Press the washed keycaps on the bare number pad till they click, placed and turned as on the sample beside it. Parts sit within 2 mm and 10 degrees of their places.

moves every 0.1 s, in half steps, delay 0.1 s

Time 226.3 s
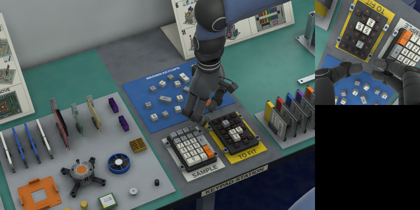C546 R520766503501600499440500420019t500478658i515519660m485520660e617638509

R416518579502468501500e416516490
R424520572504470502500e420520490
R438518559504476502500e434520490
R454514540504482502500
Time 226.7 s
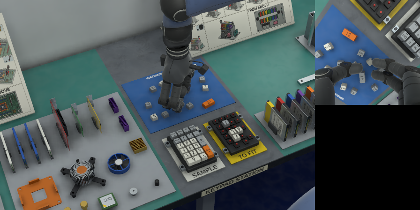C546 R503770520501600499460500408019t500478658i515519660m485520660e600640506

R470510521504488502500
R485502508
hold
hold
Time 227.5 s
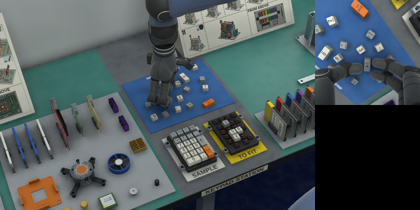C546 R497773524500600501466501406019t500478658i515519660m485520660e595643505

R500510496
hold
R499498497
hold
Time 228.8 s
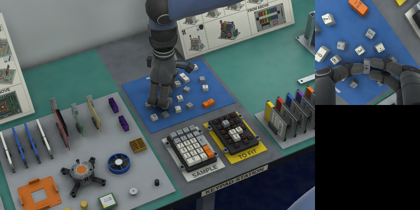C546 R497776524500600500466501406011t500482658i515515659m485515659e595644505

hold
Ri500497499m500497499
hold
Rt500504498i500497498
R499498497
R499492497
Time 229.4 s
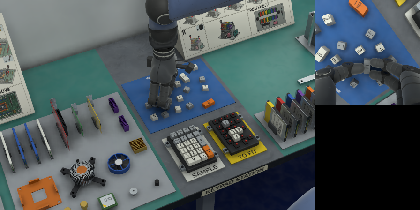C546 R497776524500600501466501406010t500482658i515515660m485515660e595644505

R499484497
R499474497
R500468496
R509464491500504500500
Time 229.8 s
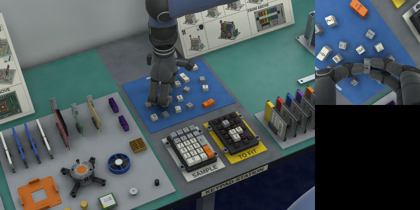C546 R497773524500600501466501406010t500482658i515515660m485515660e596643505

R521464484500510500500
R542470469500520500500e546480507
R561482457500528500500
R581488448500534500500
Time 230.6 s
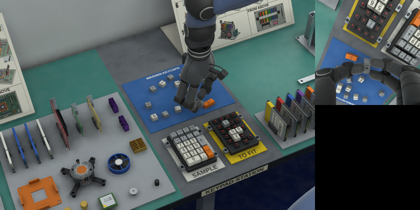C546 R522764509499600501434501425010t500482658i515515660m485515660e623638509

R586496442498540499500e583506503
R584498448496536498500
R574504454496532498500
R553504466499522497500
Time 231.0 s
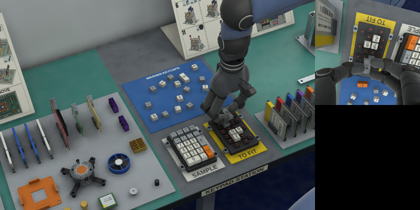C546 R543765496499600501413500450010t500482658i515515660m485515660e645639510

R531502477499512497500
R512500488498506499500
hold
hold
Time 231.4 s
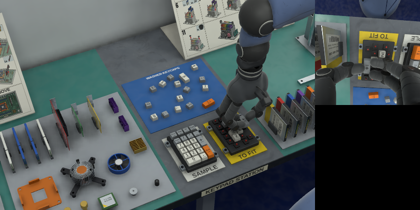C546 R549765492500600501409500458010t500482658i515515660m485515660e649640510

hold
R498504499
R497510501
R498512499
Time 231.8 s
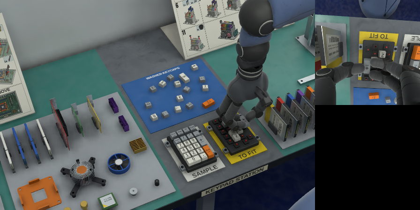C546 R549766492500600500409500458010t500482658i515515660m485515660e648641510

R499512497
R498510495
R498506495
hold
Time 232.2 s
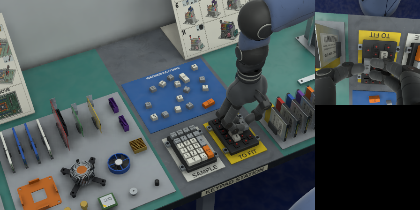C546 R549769492500600500409500458010t500482659i515515660m485515660e648643511

R499502497
hold
hold
R499500497t500503498i500498500
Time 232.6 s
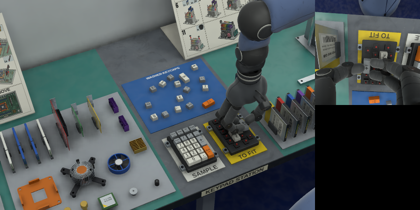C546 R549769492500600500409500458010t500482659i515514659m485515660e648643511

Rt500501499i500499500m500499500
R499498497t500499500i500501500m500501500
R500498500t500498500i500502500m500503500
R500494500t500496500i500504500m500504500
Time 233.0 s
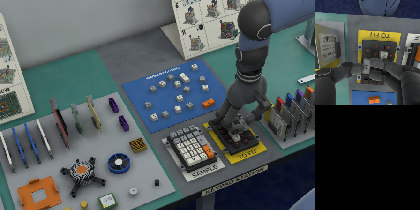C546 R549769492500600500409500458011t500481659i515515659m485515660e648643511

R501490498t500497500e497490496
R499486497m500503500e497490496
R497484496i500502501
R498488499
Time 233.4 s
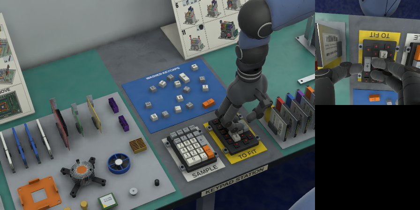C546 R549767492500600500409500458018t500478659i515518659m485519660e648641510

R498494499t500501500
hold
hold
R485498490497500505500
R474498485494500513500
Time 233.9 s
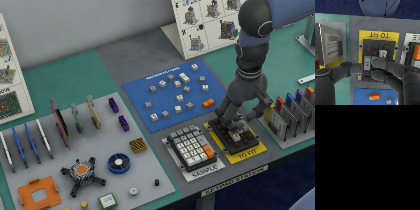C546 R549767492500600500409499458018t500479659i515519659m485519660e649641510

R481504488
R492508494
R495510496
R497508496
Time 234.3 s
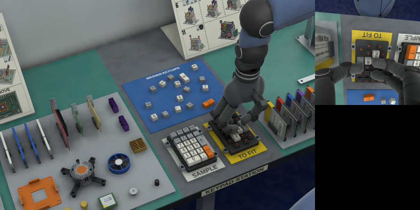C546 R545768490495600497409494458018t500479659i515519660m485520660e649644511

R499504497
hold
Rt500499501
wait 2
R499494497t500499502
R497486496502500496500
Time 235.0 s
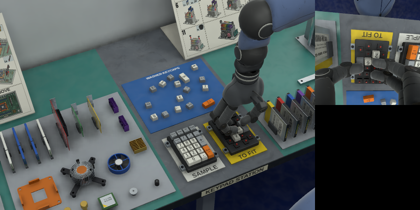C546 R545769490495600497409494458018t500479658i515519660m485520660e649645511

R488478505503502495500
R476476517504504493500t500500499e463476498
R457484537504508493500e445484499
R439496557503512495500e438500503
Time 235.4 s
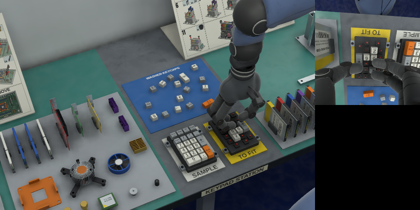C546 R542765494499600499408499460018t500478659i515519660m485520660e641640511

R427506571502514496500e433512505
R422512577503516499500e431518504
R416516581502516501500e423524502
R411516581502516501500e418528500
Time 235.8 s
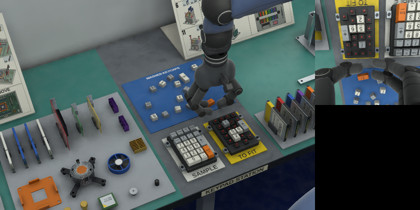C546 R525767510501600500404501471018t500478658i515519660m485520660e624643511

R418518576502516501500e419532498
R432520562504514502500e428530496
R454514544504510502500
R474506525504506502500
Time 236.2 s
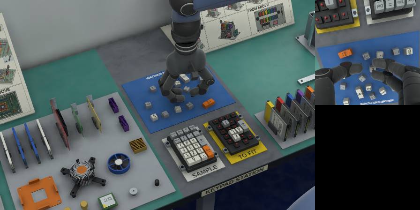C546 R509771525501600499402501482018t500478658i515519660m485520660e609648510

R488502512
hold
hold
hold
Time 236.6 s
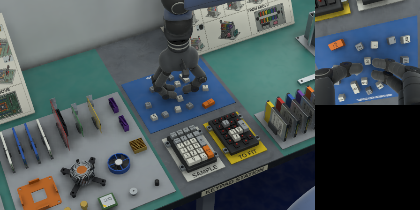C546 R506772528501600500401501484018t500478658i515519660m485520660e607649510

R499500497
R500506500
R500512500
R499512497
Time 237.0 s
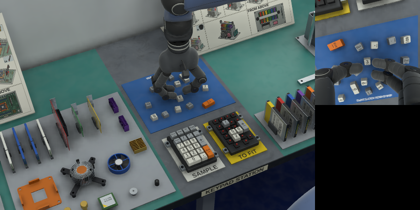C546 R506774528500600500401501484018t500478658i515519660m485520660e607650510

R499506497
hold
R499498497
hold
Rt500504500i500497500m500496500
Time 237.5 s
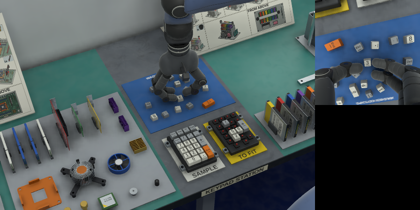C546 R506775528500600500401500484018t500478658i515519660m485520660e607651510

Rt500505500i500496500m500495500
hold
Rt500504500i500496500m500495500
Rt500503500i500496500m500495500
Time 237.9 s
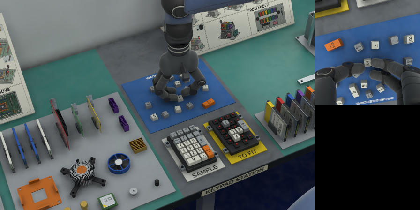C546 R506775528500600500401500484010t500483659i515516660m485514660e607651510

Rt500498500i500501500m500495500
Rm500495500
Ri500501500m500495501
Rt500503499i500498500m500500499
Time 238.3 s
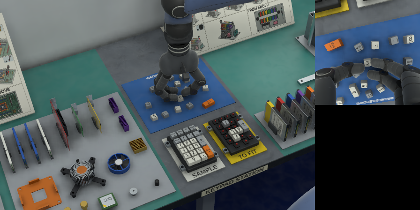C546 R506775528500600500401500484009t500481659i515516660m485509660e607651510

Rt500505498i500496499m500500498
Rt500506500i500495500m500499500
Rt500501500i500499500m500499501
R497492496t500502498i500497498m500498500
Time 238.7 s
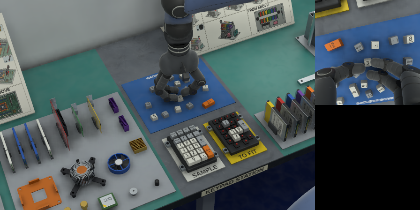C546 R506775528500600500401500484005t500484659i515516661m485508660e607651510

R497486496t500503497i500496497
R499476497t500503498m500498499
R500468496500498500500t500504498i500495498m500498499
R504464493500490500500
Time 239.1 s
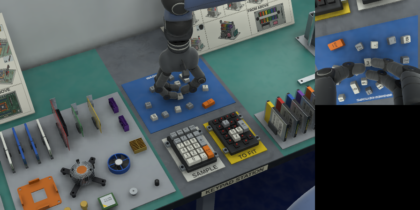C546 R506772528500600500401500483005t500484658i515516660m485506659e608650510

R509466487500478500500
R519474476500458500500e513468495
R528480467500438500500
R536488458498420499500
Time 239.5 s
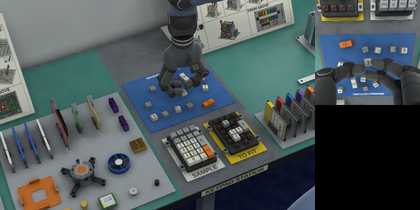C546 R510766524500600501408500460004t500484658i515516661m485505659e611643509

R541496453499410497500e525464494
R542496451500408500500e526462493
R542494451498406499500e529462492
R543498450498406499500e524466492
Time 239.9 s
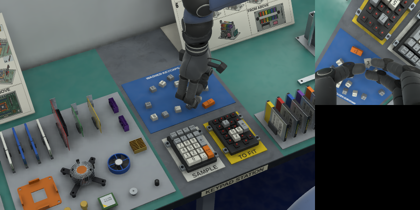C546 R519765514500600501455501411004t500484658i515516661m485505659e618634508

R538498450498408499500e522468491
R538498450498408499500e521468490
R538496450498408499500e521468490
R539494452500408500500e519468489
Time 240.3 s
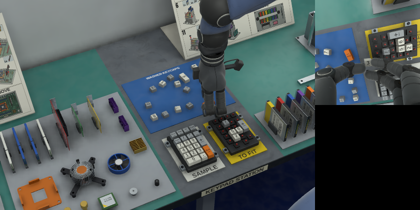C546 R529765504500600501526501403004t500484658i515516661m485505659e623625505

R540496451500408500500e517470488
R540498451498406499500e517472488
R542500451498406499500e517474488
R541500453498408499500e517476488
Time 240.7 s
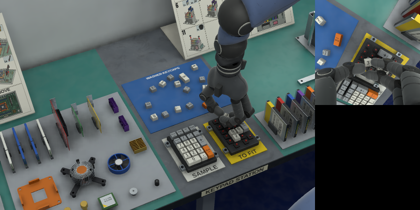C546 R539765493500600501583501444004t500484658i515516661m485505659e627617502

R540500455498408499500e514478489
R535502457500416500500t500503499i500494496e512480490
R527504462500430500500e509490495
R520502474499450497500e518516509
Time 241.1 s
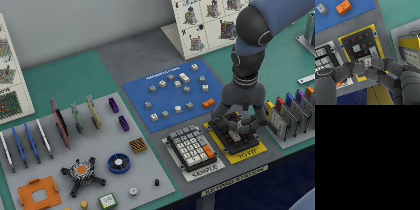C546 R547766485500600501600500507004t500484658i515516661m485505659e630611499

R512500484498470499500e528534516
R508500493498486499500e522526513
R502498496
hold
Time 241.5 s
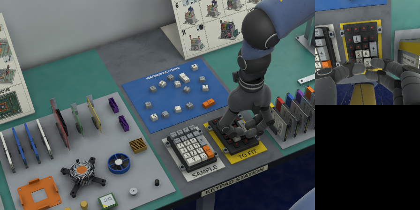C546 R550766482500600500596500528004t500484659i515516660m485505659e634614501

hold
R497502496500498500500
R499506497500494500500
R499508497
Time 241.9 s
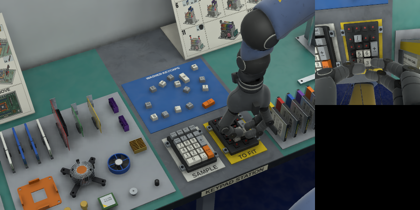C546 R550767482500600500596500529004t500484659i515516660m485505659e634615501

R498508499502498501500
R498506499
R499504497
R499502497
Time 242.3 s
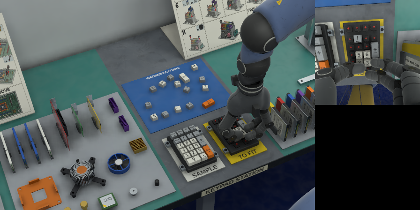C546 R550769482500600500595500531004t500484659i515516660m485505659e633616502

hold
hold
Rt500502499i500497499
R499500497t500500501i500499500
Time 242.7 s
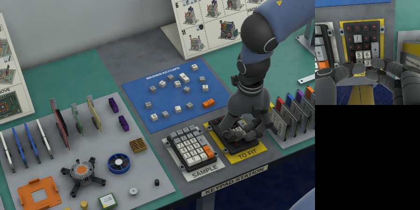C546 R550769482500600500595500531004t500484659i515516660m485505659e633616502

Rt500498500i500502500m500502500
R499498497t500497500i500503500m500503500
R499496497t500495500i500505500m500505500
R499494497t500493501i500505500m500511501
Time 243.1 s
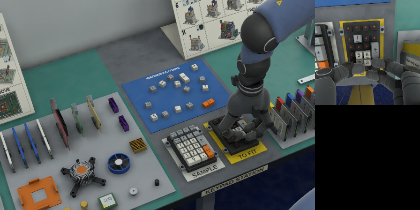C546 R550769482500600500595500531008t500482658i515518660m485507658e633616502

R499488497t500496500i500502500m500511501
R499484497t500499500i500499500m500509501
hold
R499496497t500501500i500499500
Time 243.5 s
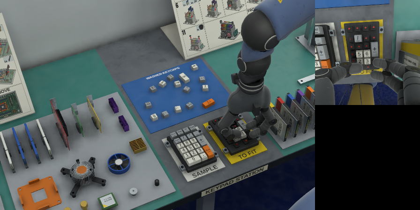C546 R550767482500600500595500531019t500478659i515520660m485518660e634615502

hold
hold
R513498511502500492500
R524500523504500487500
R514504516503500490500
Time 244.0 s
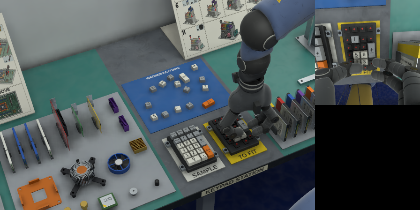C546 R552767484504600501595496531019t500478659i515520660m485519660e633615501

R503508504
R500510500501500498500
R501510498
hold
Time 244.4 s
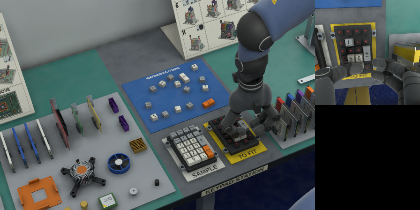C546 R553769486506600502595493531018t500479658i515520660m485519660e631615501

R501504498
hold
Rt500499502
R501502498t500499503
R501494498500500500500
R500486500501502503500e513492495
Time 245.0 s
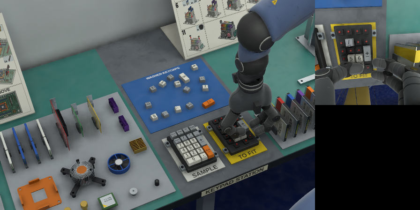C546 R553769486506600502595494531018t500479657i515520660m485519660e631615502

R490480506499508506500
R478476514499514506500t500500499
R455482532499528506500
R433492550499544506500
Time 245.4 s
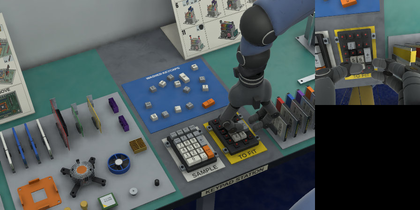C546 R551765488502600501597497525019t500478660i515520660m485519660e634614501

R414500562499554502500e451532514
R402504568500560500500e429536512
R398504570502564501500e428540511
R402502572504564502500
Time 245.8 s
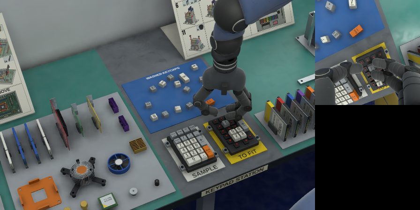C546 R533765501501600499599499486019t500478659i515520660m485519660e624620503

R398502572504564502500
R389504572502564501500
R393512572502562501500
R401518574504562502500
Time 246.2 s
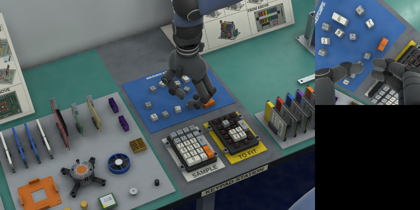C546 R510767517501600499580499440019t500478659i515520660m485519660e606631504

R415518568504556500500e415560492
R429516559504548500500e419552487
R448512541504534502500e443540490
R467508526504520502500
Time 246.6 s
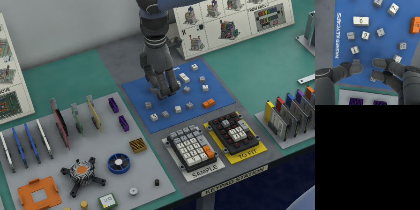C546 R490771531501600499548499412019t500478659i515520660m485519660e587643502

R486502511504510502500
hold
hold
R499498497
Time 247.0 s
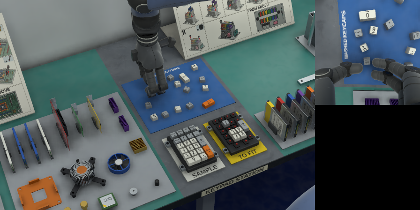C546 R486772535500600500538500408019t500478659i515520660m485519660e583646501

hold
R496502498
R496508498
R498512499
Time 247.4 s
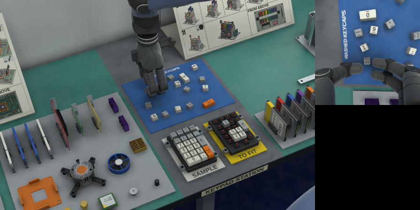C546 R486773535500600500539500408019t500478659i515520660m485519660e582647501

R500514500
R500508500
hold
hold
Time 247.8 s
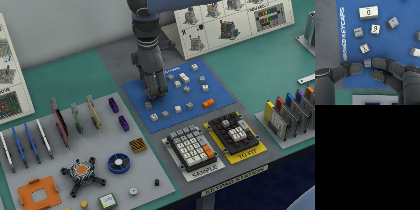C546 R486776536500600500539500408019t500478659i515520660m485519660e582648501

hold
Rt500505500i500495500m500495501
hold
Rt500505500i500495500m500495500
Rt500504500i500495500m500494500
Rt500499500i500499500m500494500
